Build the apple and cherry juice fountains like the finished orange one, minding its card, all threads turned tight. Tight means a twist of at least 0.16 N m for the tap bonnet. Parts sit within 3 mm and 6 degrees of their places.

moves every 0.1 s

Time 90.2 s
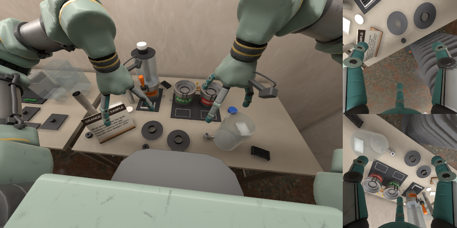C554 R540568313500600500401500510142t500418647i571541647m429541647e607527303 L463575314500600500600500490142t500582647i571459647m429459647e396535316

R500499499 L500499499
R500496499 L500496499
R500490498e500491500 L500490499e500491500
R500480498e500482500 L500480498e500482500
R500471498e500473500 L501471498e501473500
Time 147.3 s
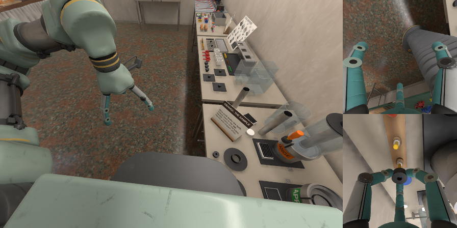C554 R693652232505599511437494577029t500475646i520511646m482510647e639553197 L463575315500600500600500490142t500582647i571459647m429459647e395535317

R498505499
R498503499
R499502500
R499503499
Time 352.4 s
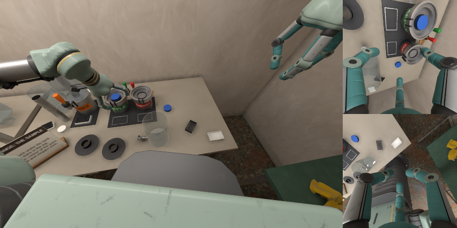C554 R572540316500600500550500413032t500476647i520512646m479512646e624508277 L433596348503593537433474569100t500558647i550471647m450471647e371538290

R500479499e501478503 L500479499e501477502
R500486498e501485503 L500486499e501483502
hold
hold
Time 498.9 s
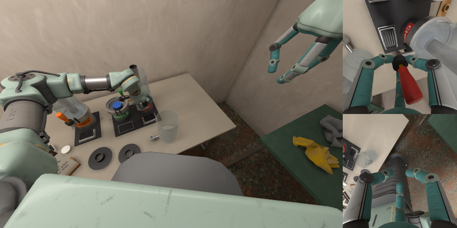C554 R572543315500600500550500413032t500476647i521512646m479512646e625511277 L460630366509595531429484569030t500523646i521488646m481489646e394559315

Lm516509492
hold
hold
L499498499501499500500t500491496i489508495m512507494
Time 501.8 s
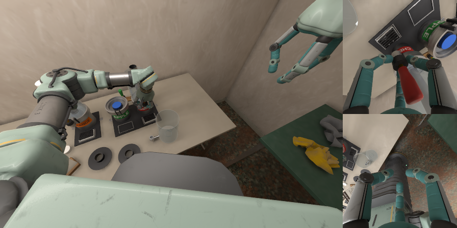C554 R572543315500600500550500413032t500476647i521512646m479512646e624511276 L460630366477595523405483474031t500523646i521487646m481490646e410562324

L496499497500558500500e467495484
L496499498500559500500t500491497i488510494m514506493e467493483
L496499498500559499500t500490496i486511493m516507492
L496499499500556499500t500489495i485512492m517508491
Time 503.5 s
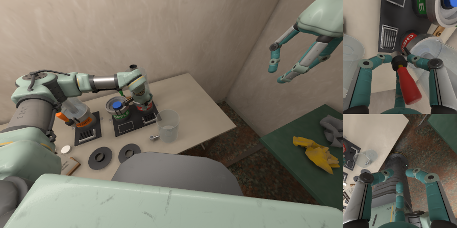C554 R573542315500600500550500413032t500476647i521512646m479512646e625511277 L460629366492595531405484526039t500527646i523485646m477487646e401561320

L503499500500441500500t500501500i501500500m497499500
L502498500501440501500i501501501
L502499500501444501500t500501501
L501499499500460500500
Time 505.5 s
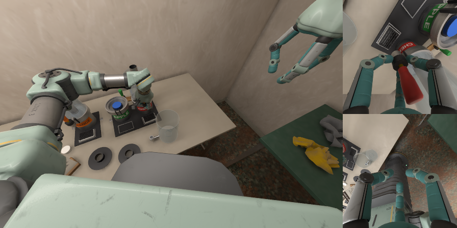C554 R572543315500600500550500413032t500476647i521512646m479512646e624511277 L460630366484594529401484499031t500524646i521487646m481489646e407562323

L496499498500559500500
L496499498500559500500t500490496i487509494m513506494e469496482
L496499499500556500500t500489496i485510493m515508493e472494483
L496499499500540500500t500488495i484511492m516509492
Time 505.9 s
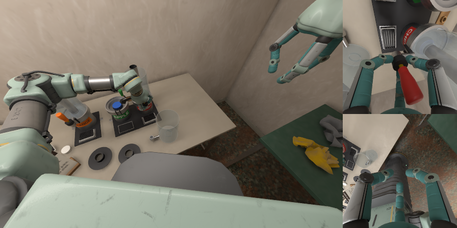C554 R572543315500600500550500413032t500476647i521512646m479512646e625511277 L460630366503595532418483555031t500523646i521487646m481489646e396560317

hold
hold
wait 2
Lm517508491
Lt500494498i492506497m509504497
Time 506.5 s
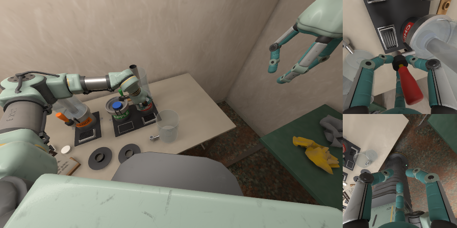C554 R572543315500600500550500413032t500476647i521512646m479512646e624511277 L460630366509595531430484569030t500523646i520487646m481489646e394559315

Lt500501500i499500500m500501500
L499498499500488500500t500502500i501499500m499500500
L500499499500470500500t500503500i502499500m498499500
L502499500500454500500t500504500i503499500m498499500
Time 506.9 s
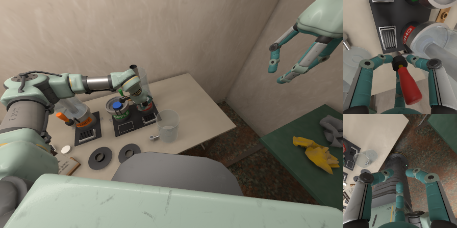C554 R572543315500600500550500413032t500476647i521512646m479512646e625511277 L460630366503595532418484555036t500526646i522486646m478487647e395560316

L503499500501445500500t500503500i503499500m498500499
L503499500501442500500
L503498500501441500500
L503498500500441500500e537502518
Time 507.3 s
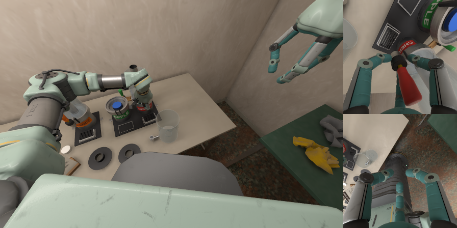C554 R572543315500600500550500413032t500476647i521512646m479512646e624511277 L460630366482595527402484491040t500528646i525485647m476487646e405562322

L503498500500441500500m499499500
L502498500500451500500
L501499499500470500500t500501500m499499500
Li501500500m499499500
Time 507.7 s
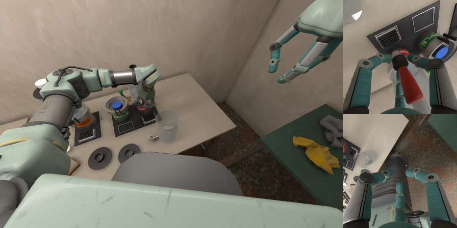C554 R572542315500600500550500413032t500476647i521512646m479512646e624511276 L460629366471595515418484445041t500528646i525485646m475486646e415562326

hold
hold
hold
L499498499t500497500i497503500m503501500
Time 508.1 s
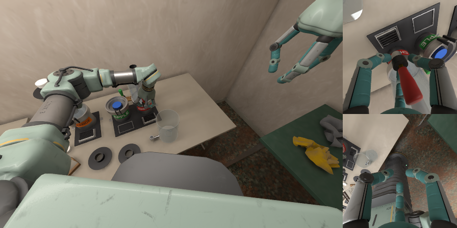C554 R572542315500600500550500413032t500476647i521512646m479512646e625511277 L461630366471595514419484443043t500529646i525485647m475486646e416563326

Lt500496500i496503500m504502500
Lt500496500i496503500
L499499499500501500500t500496500i496502500m503502500
Lt500496501i500500499m503502501
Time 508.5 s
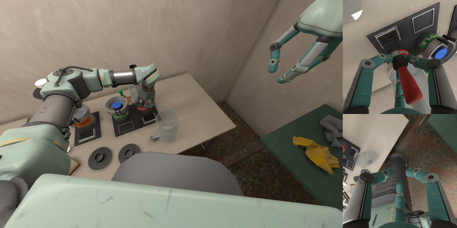C554 R572542315500600500550500413032t500476647i521512646m479512646e624511277 L460629366471595514419484444034t500525647i523487647m479488646e415562326

L498499499501505500500t500501500m503502500
L498499499501519500500t500499499i497502499m501501499
L498499498500536500500t500493497i489506496m508505496
L497499497500550500500t500487495i483510493m514508493
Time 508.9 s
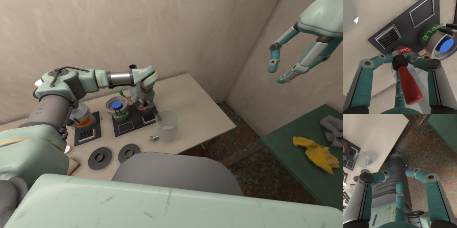C554 R572542315500600500550500413032t500476647i521512646m479512646e624511276 L460630366475595521407484466031t500523646i521486646m481490646e412562325

L496499497500556500500t500487495i484511493m515508493
L496499497500559500500t500487494i483512491m516508492
L496499498500559500500t500486493i481514490m518509490
L496498499500559500500t500485494m519510490
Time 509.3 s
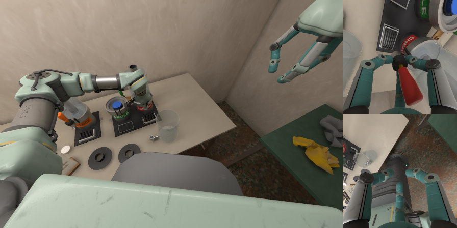C554 R572542315500600500550500413032t500476647i521512646m479512646e624511277 L460630366492595531404484524030t500522646i520486646m481490646e401561320

L496498499501556500500i481515490e472493483
L497498499501540500500e481495488
hold
hold
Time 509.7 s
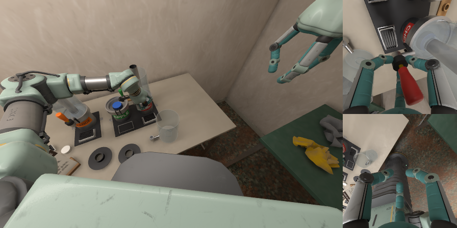C554 R572542315500600500550500413032t500476647i521512646m479512646e625511277 L460630366509595532429484569030t500522646i519487646m480490646e394559315

hold
hold
Lt500489495i486512493m516507493
L498498499500496500500t500496499i495504498m505502498
L499498499500480500500t500501500i501500500m499500500
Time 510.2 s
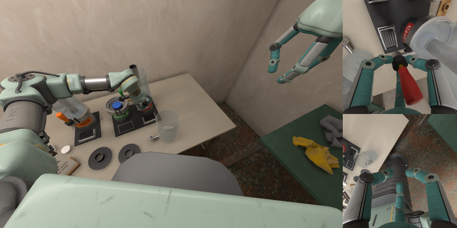C554 R572543315500600500550500413032t500476647i521512646m479512646e624511277 L460630366508595531428484567031t500522646i520486646m479489646e394559315

L500498499500462500500t500502500i502499500m498499500
L502499499500448500500t500504500i502499500m498500500
L503499500501443500500t500504500i503498500m497500500
L504499500501441500500m498500499
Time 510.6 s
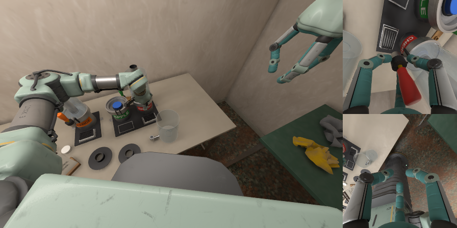C554 R573542315500600500550500413032t500476647i521512646m479512646e625511277 L460630367489595531403484516039t500527646i524484647m476487647e401561320

L503499500501441500500t500502500e538503519
L502499500500441500500
L502498501500444500500t500501500i500501500
L501498500500460500500t500501500m499499501
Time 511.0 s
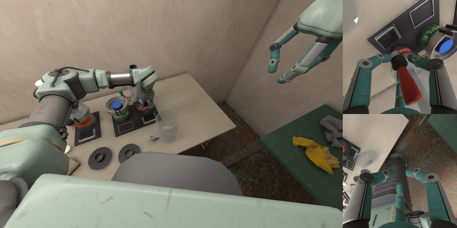C554 R572543315500600500550500413032t500476647i521512646m479512646e624511277 L460630366472595517414484452041t500528646i525484647m475487646e412562325

Lt500501500
Lt500501500i501501500
Lm500499500
hold
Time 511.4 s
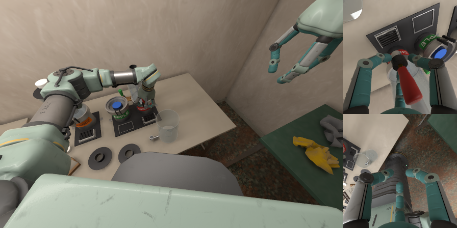C554 R572543315500600500550500413032t500476647i521512646m479512646e625511277 L460630366471595514420484442043t500529646i525485647m474486647e415563326

hold
L500499499t500495500i496503500m505503500
L500499499500501500500
Lt500495500i496502500
L499499498500501500500t500495500i500500499m505503500
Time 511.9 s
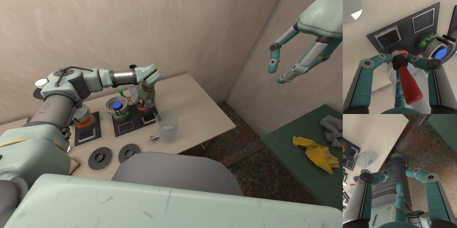C554 R572543315500600500550500413032t500476647i521512646m479512646e624511277 L460630366471595514420484443036t500525647i523487647m478488647e415563326

L499499499500502500500t500501500m505503500
L499499499500505500500t500497498i495503498m504502498
L499500498500519500500t500492497i488507496m510505495
L498500497500536500500t500491497m509505495
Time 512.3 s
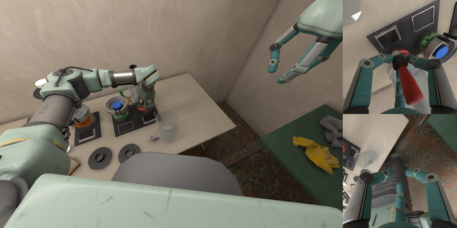C554 R572543315500600500550500413032t500476647i521512646m479512646e624511276 L460630366472595516416483449032t500524646i522487646m480489647e415562326

L497499497500550500500t500490497i489508496m511506495
L497499497500556500500t500489496i488509495m513506494
L496499497500558500500t500489495i487510494m515507493
L496499498500559500500
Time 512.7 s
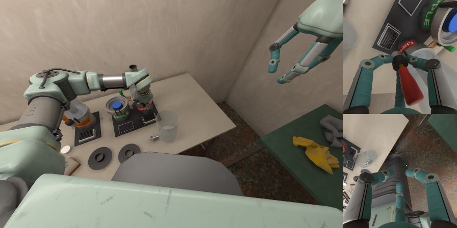C554 R572543315500600500550500413032t500476647i521512646m479512646e624511277 L460630366486595529402483507031t500523646i521487646m481489646e405561322

L496499498500559499500t500487495i485512493m517508492
L496499499500556499500t500486494i483514491m519510490e472494483
L497499499501540499500t500485494i482515490m521511489e481495488
L498498499501521500500t500485493
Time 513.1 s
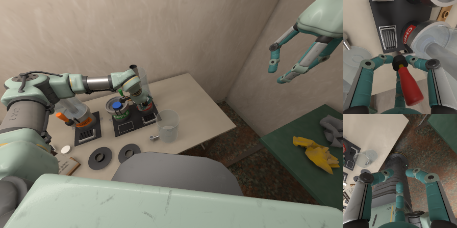C554 R572543315500600500550500413032t500476647i521512646m479512646e625511277 L460630366507595531426484565030t500523646i520487646m480489646e395560316

hold
hold
hold
hold
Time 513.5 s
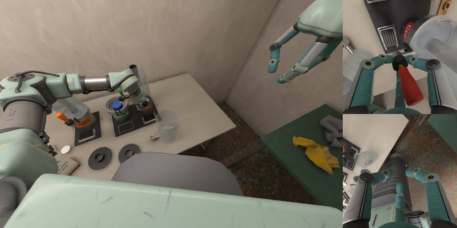C554 R572543315500600500550500413032t500476647i521512646m479512646e624511277 L460630366509595531430484569030t500523646i520487646m480489646e394559315

Lt500492497i491508496m511505495
L499498499500495500500t500499500i499500500m501500500
L500498499500480500500t500502500i501499500m499499500
L501499499500462500500t500503500i502499500m498499500
L502499499501449500500t500504499i503499499m498499499
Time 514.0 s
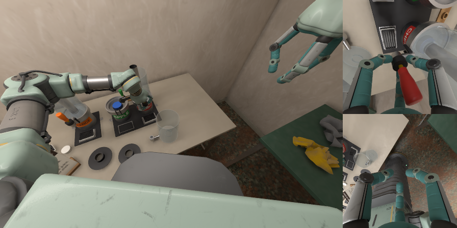C554 R572542315500600500550500413032t500476647i521512646m479512646e625511277 L460630366505595532422484560035t500524646i522485646m478487647e396560317

L503499500501443500500t500503500i503499500m498500500
L503499500501441500500i502499500m498500500
L503499500500441500500t500501500i501500500m497499500
L502499500500441500500t500501500
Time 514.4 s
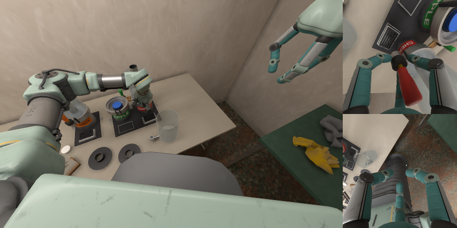C554 R572543315500600500550500413032t500476647i521512646m479512646e624511277 L460630366482595527402484491041t500528646i524484646m476487647e407562323

L502499500500444500500t500501500
L501498500500460500500m500499500
Lt500501501i501501501m500499500
hold
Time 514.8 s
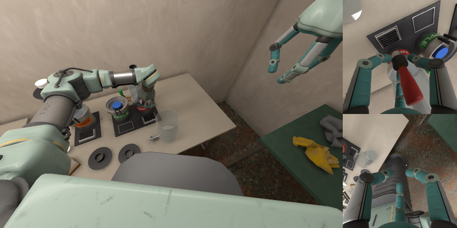C554 R572543315500600500550500413032t500476647i521512646m479512646e624511276 L460630366471595514419484443042t500529646i525485646m475486647e415563326

Lt500501500
hold
hold
Lt500495500i495503500m505503500
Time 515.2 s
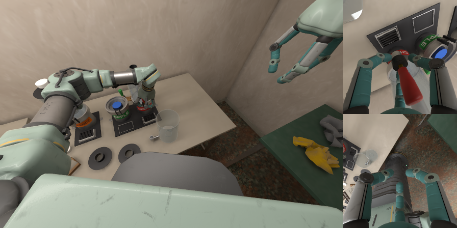C554 R572542315500600500550500413032t500476647i521512646m479512646e625511277 L460630366471595514420484443043t500530646i525485647m475485647e415563326

L500499499500501501500
Li495503500m505503500
Lt500495500i499500500m505503500
L499499498500501500500t500499500i500500499m505503500
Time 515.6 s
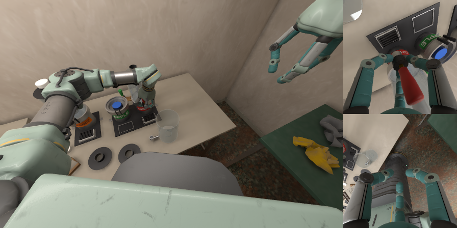C554 R572543315500600500550500413032t500476647i521512646m479512646e624511277 L460630366470594514419483443033t500524647i522487647m480488647e416563326

L499499498500505500500t500498499i495503498m504502498
L498499498500520500500t500493497i487507495m510505495
L498499497500536500500t500488495i483510492m515508492
L497499497500550500500
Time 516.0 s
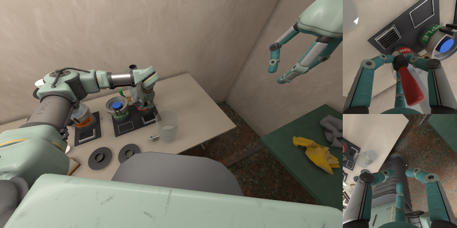C554 R572543315500600500550500413032t500476647i521512646m479512646e624511276 L460630366475594521407483466030t500523646i520488646m481489647e413563325

L496499497500556499500i485509493e468494486
L496498497500558499500t500488495i484511492m517509491e466493484
L496498498500559500500t500486494i482512491m519510490
L496499499500559500500t500485493i480513489m521511488
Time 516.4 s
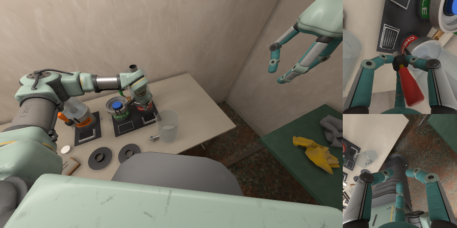C554 R572542315500600500550500413032t500476647i521512646m479512646e625511277 L460630366494595532407484532030t500523646i520488646m481489646e402560320

L496498499501556500500
L497498499501540500500
Li481514490
hold
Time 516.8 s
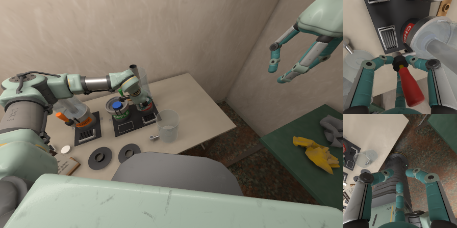C554 R573542315500600500550500413032t500476647i521512646m479512646e625511277 L460630366508595531429483569030t500523646i518487646m479491646e394560315

Li483516490m523509488
hold
hold
Lt500493497i491508496m512504495
L499498499500498500500t500501500i499500500m500501500
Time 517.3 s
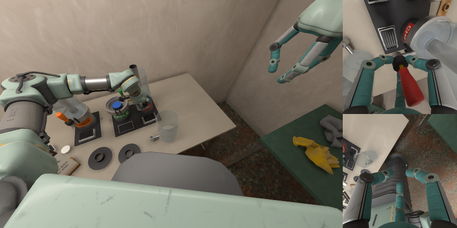C554 R572542315500600500550500413032t500476647i521512646m479512646e624511277 L460630366508595531429483569031t500523646i519486646m479490647e394560315

L499498499500496500500t500502500i501499500m499500500
L500498499500493500500t500503500i502499500m498499500
L500498499500491500500t500503500i503499499m498499499
L501497499500488500500t500508500i507497499m493495499
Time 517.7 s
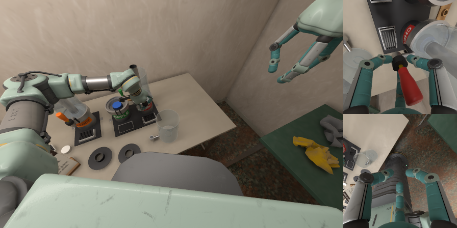C554 R572542315500600500550500413032t500476647i521512646m479512646e625511277 L460630366505595532424483562038t500527646i522484646m476488647e395560316

L501494499501481500500t500509501i510497500m491494500
L501490498501473500500m493495500
L501485498501467500500t500504500m497497500e517491512
L502480499500465500500t500502500e521490514
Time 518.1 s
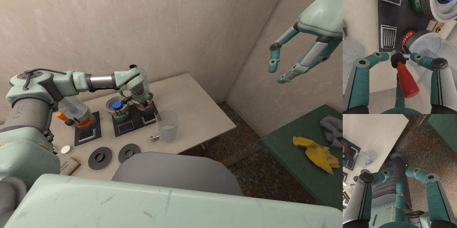C554 R572542315500600500550500413032t500476647i521512646m479512646e625511277 L460627366495594533408483536055t500535646i530482646m469483647e398559318

L502476499500468500500i501500500e520487513
L502475499499474500500e515486510
L500477500494484498500
L499482501488492495500
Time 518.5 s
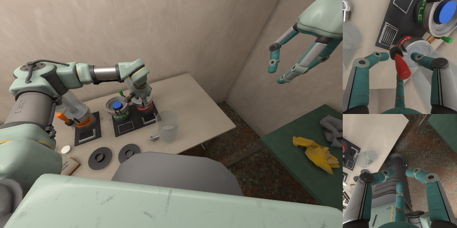C554 R572543315500600500550500413032t500476647i521512646m479512646e624511277 L460619366488596527402485509056t500536647i531482646m469483647e403554322

L498487502484498493500
L498490502483500492500
L498492501484500492500
L499491501486500493500
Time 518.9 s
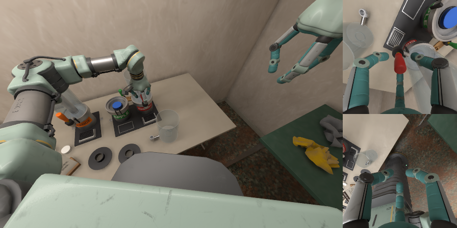C554 R573543315500600500550500413032t500476647i521512646m479512646e625511277 L460616366495599510401494510056t500536647i531482646m469482647e404553322

L499481500490500495500
L500470500494500497500
L500472499
hold
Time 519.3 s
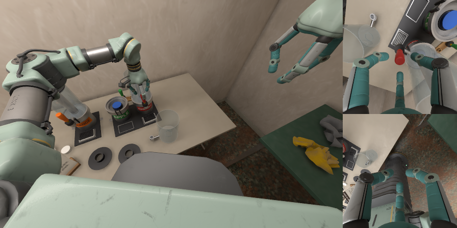C554 R572543315500600500550500413032t500476647i521512646m479512646e625511276 L460608367500600500400500510056t500536647i531482646m469482647e405549322

hold
hold
hold
hold
L499483498500501500500t500504500i504498500m496497500
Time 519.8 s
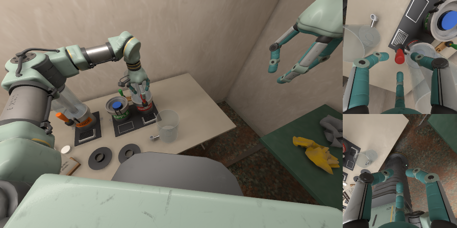C554 R572543315500600500550500413032t500476647i521512646m479512646e625511276 L460608367500600500400500510056t500536647i531482646m469482647e405548322

L498466496t500513500i511494500m489493500
L493447492500502500500t500515500i513493500m487492500
L487440486500503500500i510494500
L477442477500504500500
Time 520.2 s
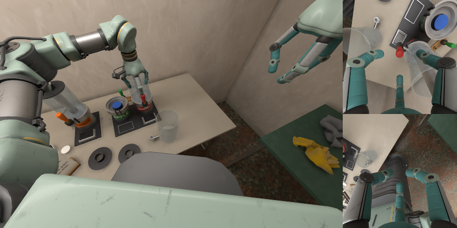C554 R572543315500600500550500413032t500476647i521512646m479512646e624511276 L458594365500600500401500512084t500550647i543475647m457475647e403539321

L468451468500504500500t500502500
L458467460500504500500
L452483454500505500500
L449499452499505500500
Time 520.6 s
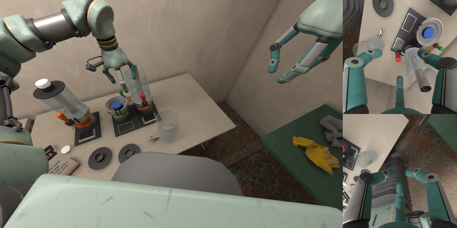C554 R572543315500600500550500413032t500476647i521512646m479512646e624511277 L448581355500600501401500516087t500552647i545474646m456474647e390532311

L449509451499506500500
L451517452499505500500
L452522453500506501500
L452525455500506501500
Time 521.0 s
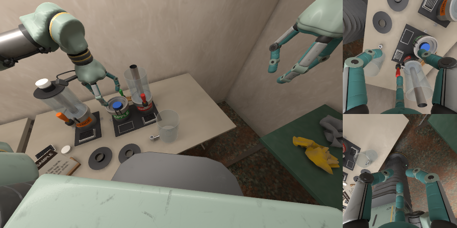C554 R573542315500600500550500413032t500476647i521512646m479512646e625511277 L429586337500600500403500523088t500552647i545474646m455474647e374537294

L450526457500506501500
L449527459499506500500
L447527461499506500500
L446527463499507500500
